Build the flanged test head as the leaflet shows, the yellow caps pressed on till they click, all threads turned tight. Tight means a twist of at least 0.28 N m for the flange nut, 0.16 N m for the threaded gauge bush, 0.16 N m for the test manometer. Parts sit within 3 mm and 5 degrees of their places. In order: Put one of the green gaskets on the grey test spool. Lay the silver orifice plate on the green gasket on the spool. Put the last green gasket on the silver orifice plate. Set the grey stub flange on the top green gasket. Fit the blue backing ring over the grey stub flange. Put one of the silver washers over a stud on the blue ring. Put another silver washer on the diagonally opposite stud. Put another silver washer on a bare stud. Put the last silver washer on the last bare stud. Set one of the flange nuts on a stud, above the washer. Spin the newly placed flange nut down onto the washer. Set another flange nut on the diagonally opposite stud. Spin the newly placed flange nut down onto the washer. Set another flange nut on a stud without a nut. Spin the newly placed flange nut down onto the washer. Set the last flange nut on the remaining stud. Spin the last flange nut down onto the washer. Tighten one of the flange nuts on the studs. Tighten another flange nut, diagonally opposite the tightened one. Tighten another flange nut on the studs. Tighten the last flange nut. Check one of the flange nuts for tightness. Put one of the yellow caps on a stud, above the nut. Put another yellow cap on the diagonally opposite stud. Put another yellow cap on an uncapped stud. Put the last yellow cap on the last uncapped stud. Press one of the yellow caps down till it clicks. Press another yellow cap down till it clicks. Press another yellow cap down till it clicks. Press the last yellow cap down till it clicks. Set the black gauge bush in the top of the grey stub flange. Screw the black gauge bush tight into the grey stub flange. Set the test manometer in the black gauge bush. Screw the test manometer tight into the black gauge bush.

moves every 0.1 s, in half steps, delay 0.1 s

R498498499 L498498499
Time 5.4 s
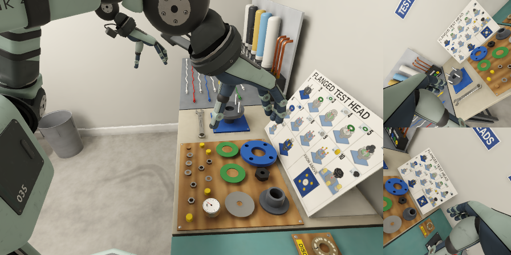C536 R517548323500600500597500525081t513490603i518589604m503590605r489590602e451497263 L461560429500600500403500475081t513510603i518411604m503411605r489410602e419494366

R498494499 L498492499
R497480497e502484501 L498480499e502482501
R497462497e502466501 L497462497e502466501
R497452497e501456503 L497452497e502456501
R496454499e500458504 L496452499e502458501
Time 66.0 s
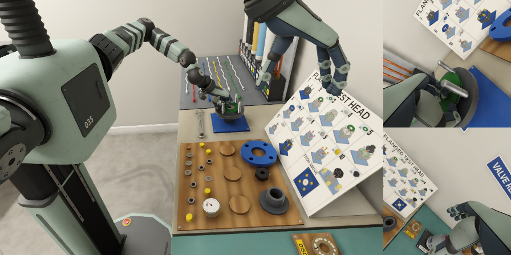C536 R536536325500600500599500490081t513490603i518589604m503590605r489590602e452484292 L527625455510599504402511484009t514476590i515447592m505462553r492464547e447544485

L494502500
L491502501
hold
hold
hold
Lt501497499i501504498
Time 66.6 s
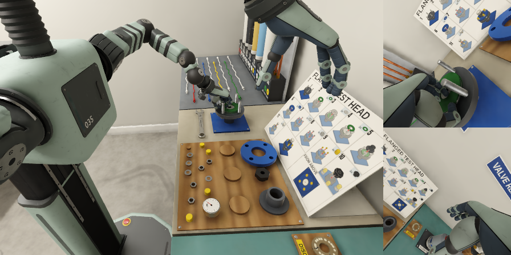C536 R536536325500600500599500490081t513490603i518589604m503590605r489590602e452484292 L527625455511599504402511484009t514476590i515447592m505462553r492464547e446545486

Lt501500500i500501500
Lt500501500i500499500
hold
Lt500502500i500499500
Lt500503500i500498500
Lt499507501i499494500
Lt499508501i499493500m500501504r500501504
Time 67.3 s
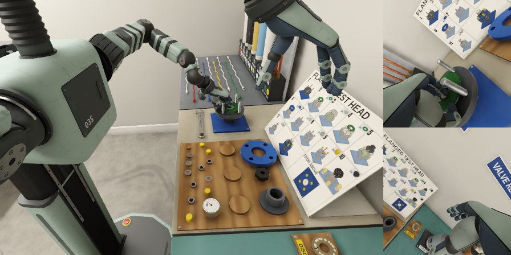C536 R536536326500600500599500490081t513490603i518589604m503590605r489590602e452484292 L526625455510599504402511484013t515479590i515444591m505462553r492464547e446546486

Lt499505501m500500505r500503505
Lt500501500m500500506r500502506
Lt500498500m500500505r500501505
Lm500500504r500500504
Lt500499500i500501500m500500503
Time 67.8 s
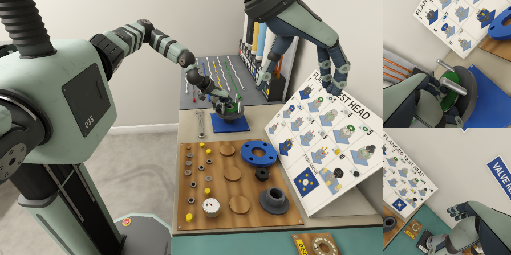C536 R536536326500600500599500490081t513490603i518589604m503590605r489590602e452484292 L526626455510599504402511484019t514482590i514438591m505463560r492466554e446546486

Lm500500502
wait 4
L497496501
hold
hold
hold
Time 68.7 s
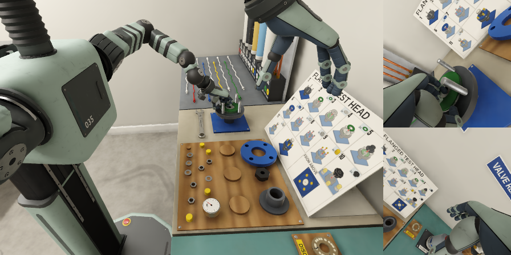C536 R536536326500600500599500490081t513490603i518589604m503590605r489590602e452484292 L526625455510599504402511484018t514482590i514439591m505463562r492466555e446546486

L496478499
L496456499
L496432499
L496420499
L498428499
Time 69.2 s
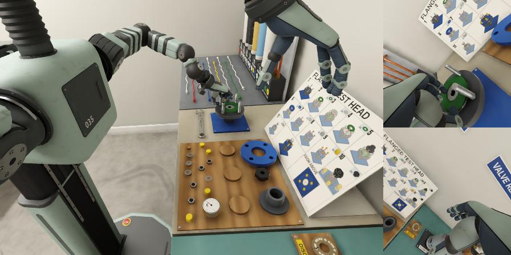C536 R536536326500600500599500490081t513490603i518589604m503590605r489590602e452484292 L526615455510599504402511484018t514482590i514439591m505463562r492466555e441551487

L498448499
L498470499
hold
hold
hold
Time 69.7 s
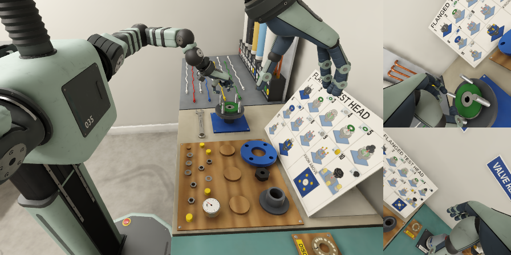C536 R536536326500600500599500490081t513490603i518589604m503590605r489590602e452484292 L526606455510599504402511484018t514482590i514439591m505463562r492466555e441549487

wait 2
Lt500502503i500497505m500500504
Lt500509510i501488511m499496519
Lt500520513i502478513m499476537
Lt501525510i504477508m500455538
Lt500520504i504486503m501455525
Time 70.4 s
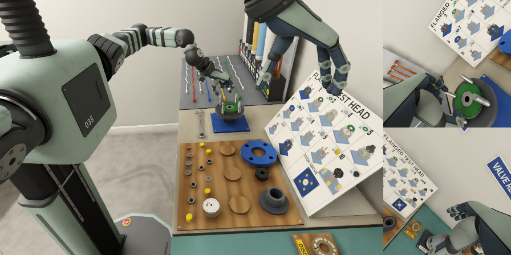C536 R536536326500600500599500490081t513490603i518589604m503590605r489590602e452484292 L526606455510599504402511484044t514495602i515422604m504454590r492466555e441549487

Lt499511500i505495500m501466508
Lt498504499i503497499m501484500
Li502498499
hold
L497496497t500499500i500501500m500501500
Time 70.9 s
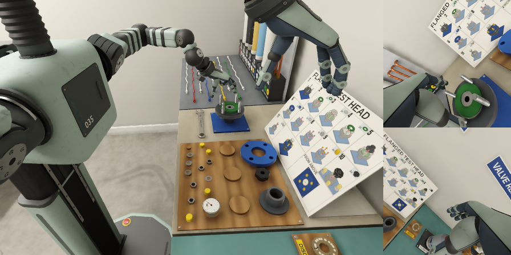C536 R536536326500600500599500490081t513490603i518589604m503590605r489590602e452484292 L526606455510599504402511484081t513510603i520413605m505411605r492466555e441549487

L500490483t500496501i500504500m500505500
L506482464500502500500t500492501i500506500m500509500
L513486434499504502500t500492501i500505499m500510500
L519494410499504504500t500494500m500505500
L520504396500504504500t500496500i500499499m500503500
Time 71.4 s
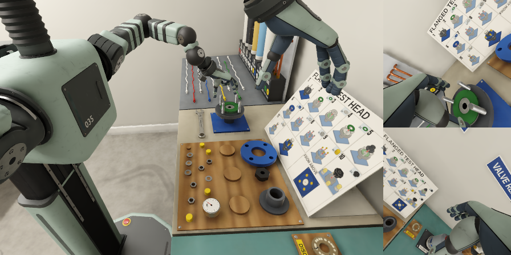C536 R536535326500600500599500490081t513490603i518589604m503590605r489590602e452484292 L529604446509599503401510486069t513502605i519422606m505420605r492466555e455530481

L522508392499504504500t500498500i500499500
L522512390t500493501i500503500m500505500r500500499e601454409
L522514392499504502500t500498500i500501500m500501500r499500500e592474403
L521516394499504504500t500493500i500503500m500502500r500500499
L522518392499504504500t500502500i500499500m500498500r500500501
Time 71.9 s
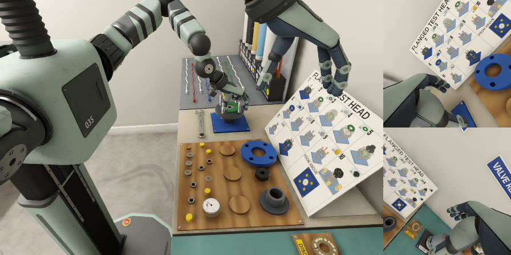C536 R536536326500600500599500490081t513490603i518589604m503590605r489590602e452485292 L536607417506600503401507489061t513497605i519423605m505424605r491466555e481518456

L522518392499504502500t500503500m500499500
L522520392499504502500
L523520395499504502500
L523520395499504502500e537526407
L522520397497504501500
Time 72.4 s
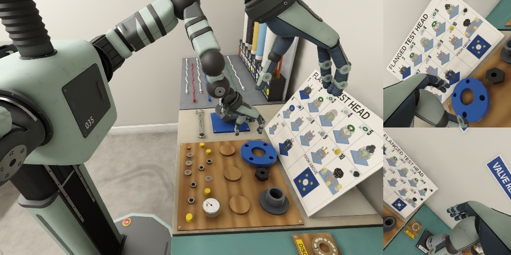C536 R536536325500600500599500490081t513490603i518589604m503590605r489590602e452484292 L542613389504600502400504493064t513499605i519423605m505423605r492466556e495520428

L520522396497504501500
L523522395499506502500
L522522397499506502500
L521520399499504502500
L519520409499502502500
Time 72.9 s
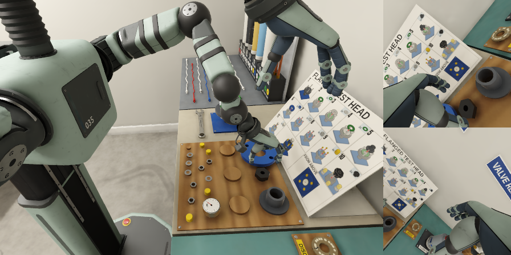C536 R536536325500600500599500490081t513490603i518589604m503590605r489590602e452484292 L550620358501600501400501497064t513499605i519423605m505423605r492466556e499529403

L515516431499502502500
L510510452
L504502478498502499500
L500500496
L499498504
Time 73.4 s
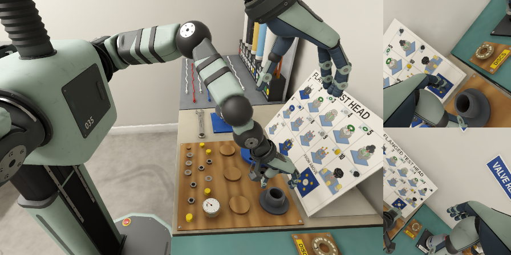C536 R536536325500600500599500490081t513490603i518589604m503590605r489590602e452484292 L552622346500600500400500498064t513499605i519423605m505423605r492466556e497534393

hold
hold
hold
L499498504
L500498504
hold
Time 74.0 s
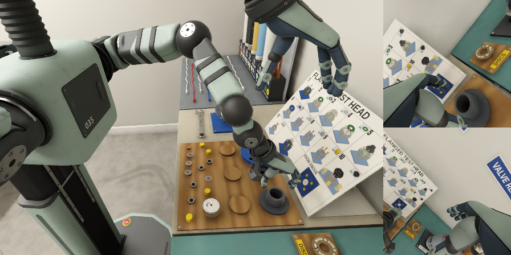C536 R536536325500600500599500490081t513490603i518589604m503590605r489590602e452484292 L552622347500600500400500498064t513499605i519423605m505423605r492466556e497534393

hold
hold
L498516499
L498532499
L501540498
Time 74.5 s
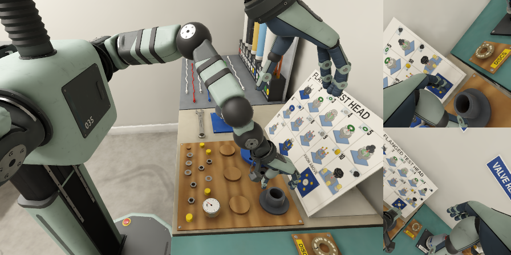C536 R536536325500600500599500490081t513490603i518589604m503590605r489590602e452484292 L553626347500600500400500498064t513499605i519423605m505423605r492466556e498537392

L501536498
L498532499
L498524499
L497514501
hold
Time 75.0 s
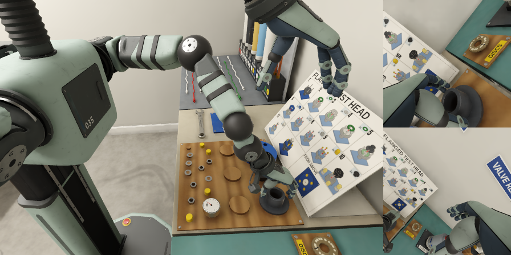C536 R536536325500600500599500490081t513490603i518589604m503590605r489590602e452484292 L553634346500600500400500498064t513499605i519423605m505423605r492466556e498543390

hold
Li500501500m500502500
Lt500496500i500504500m500505500
hold
Li500504500m500505500
Lt500497500i500504500m500505500
Lt500497500i500504500m500505500
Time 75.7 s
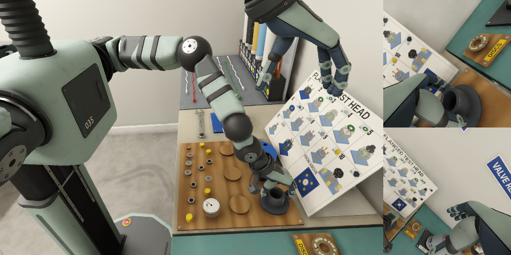C536 R536536325500600500599500490081t513490603i518589604m503590605r489590602e452484292 L553634346500600500400500498055t513495605i519427605m505428605r492466556e498543391

Lt500497500i500504500m500505500
Lt500497500i500504500m500505500
Lt500496500i500505500m500505500
Li501505500m500505500
Lt500501500i501505500m500500499
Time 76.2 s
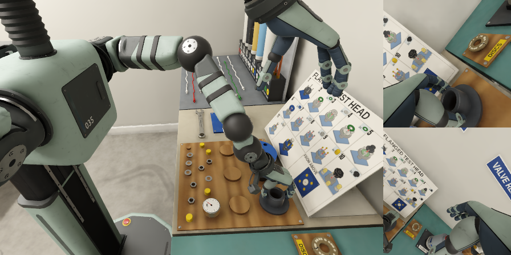C536 R536536325500600500599500490081t513490603i518589604m503590605r489590602e452484292 L553634346500600500400500498045t513492605i519433605m505435606r492466556e498543391

Li500505500m500499500
Lt500495499i500502499m500503499r500500499
Lt501485499i499504499m500507499r500500498
Lt501477496i499508498m500511497
Lt501477496i499510498r500500497
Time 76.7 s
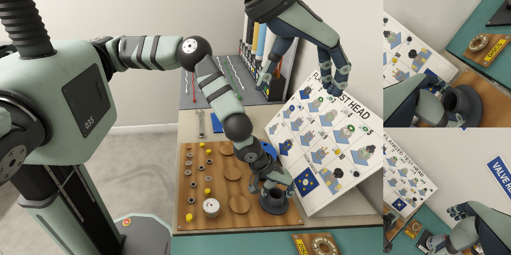C536 R536536325500600500599500490081t513490603i518589604m503590605r489590602e452484292 L553634346500600500400500498043t513491605i520435605m505436605r492466555e498543391

Lt501477496i499512498m500512497
Lr500500498
Lr500500498
Lr500500498
hold
L499496502r500500498
L499492502
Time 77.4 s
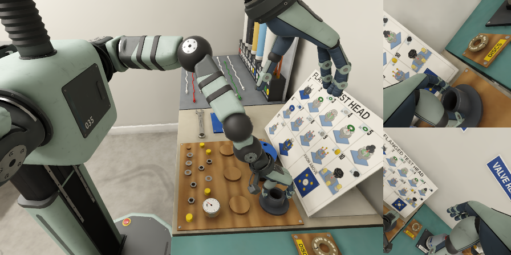C536 R536536325500600500599500490081t513490603i518589604m503590605r489590602e452484292 L553634346500600500400500498041t513490604i520436605m506437605r492466550e498543391

L499486502
L496470505r500499498e504488512
L496452511
L495432528
L490420548
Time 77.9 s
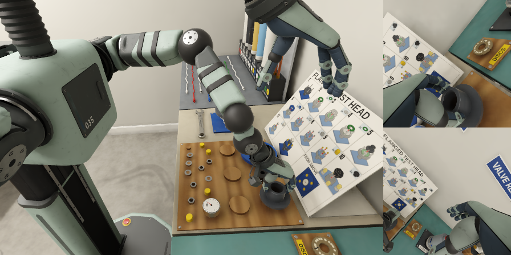C536 R536536325500600501599500490081t513490603i518589604m503590605r489590602e452484292 L553624349500600500400500498041t513490604i520436605m506437605r492465548e498536395

L488418568t502477496m499512497r500499499
L484428584
L483438597
L481448602
L482454605
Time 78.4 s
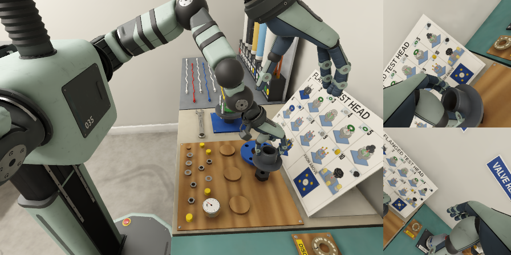C536 R536536325500600500599500490081t513490603i518589604m503590605r489590602e452484292 L549606371501600500400501498041t514490605i520436605m505437605r492464547e496518418

L482460605e472474603
L482464605e467484603
L481468607
L480472608
L480476610
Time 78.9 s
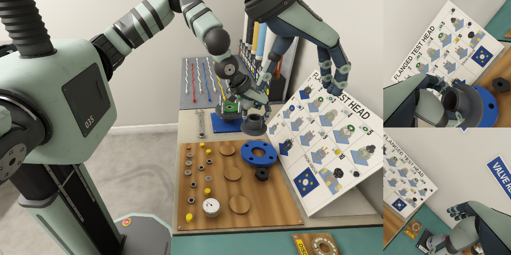C536 R536536325500600500599500490081t513490603i518589604m503590605r489590602e452484292 L544598400500600499400500498041t514490605i520436605m505437605r492464547e485513446

L480478608
L480480608
L481484611e431532587
L482490609e429540579
L481496611e431550571
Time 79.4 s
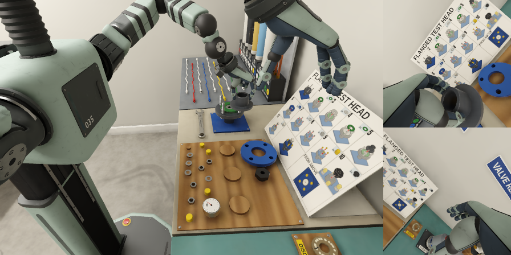C536 R536536326500600500599500490081t513490603i518589604m503590605r489590602e452484292 L539594429500600499400500499041t514490605i520436605m505437605r492464547e466519471

L480500608
L480512604t500477496
L483522592
L487530564
L493530534
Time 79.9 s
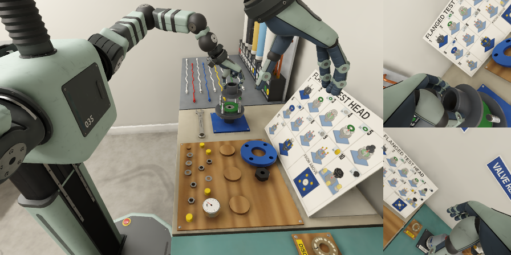C536 R536536326500600500599500490081t513490603i518589604m503590605r489590602e452484292 L534599455500600499400500499041t513490605i520436605m505437605r492464547e450535484

L497518512
hold
hold
L496496499
hold
